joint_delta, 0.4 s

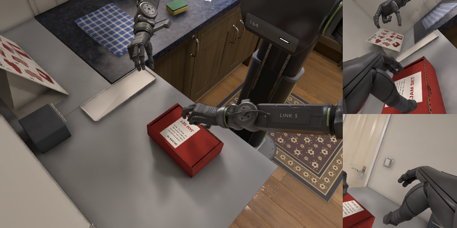R joints 4 78 -21 123 136 -5 -43, 484 -212 207, 38 65 -66, 73 23 64, 70, tips 12 -2 104, 20 81 105, 5 80 105, -9 34 55, -18 32 50. L joints 99 36 -127 111 24 -2 63, 471 -4 109, 12 -32 -94, -30 89 -34, 61, tips 14 1 103, 21 -71 106, 4 -72 106, -8 -34 56, -18 -33 50. Torso joints 823. Base. Camera 886 275 841, -42 -39 -82, -70 71 2

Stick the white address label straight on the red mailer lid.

R499500501499500499500501t500500500i500500500m500500500r500500500l500500500 L675618365565528553520510t498502501i499491500m501491500r500500500l500500500 B500500500
